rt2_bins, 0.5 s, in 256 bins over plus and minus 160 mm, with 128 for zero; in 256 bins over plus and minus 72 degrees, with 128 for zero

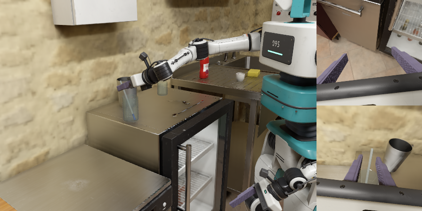R 701 -255 1029, 58 -71 -40, -78 -63 0, 39. L 314 158 615, 68 -20 -71, -21 -97 8, 128. Camera 714 974 1364, -13 -94 -33, -99 14 -1

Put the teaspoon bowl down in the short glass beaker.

0 97 122 136 139 136 131 178 128 128 128 128 128 128 0
